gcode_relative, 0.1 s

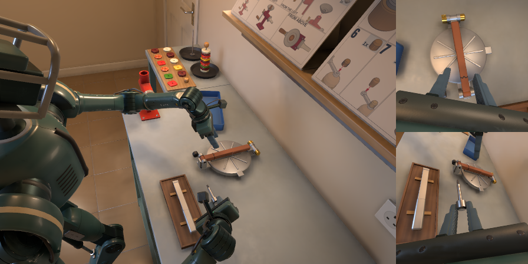R 513 -110 131, 27 81 -52, 80 12 59, 19. L 589 159 126, 45 -9 -89, -23 -97 -1, 46. Base. Camera 311 -555 841, 21 72 -66, 97 -24 5

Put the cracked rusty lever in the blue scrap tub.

T1 G91 G1 X0.0 Y0.0 Z0.0 A0.0 B0.0 C0.0 S0.4
T2 G91 G1 X3.6 Y-2.1 Z0.2 A-0.6 B-0.7 C4.0 S45.6
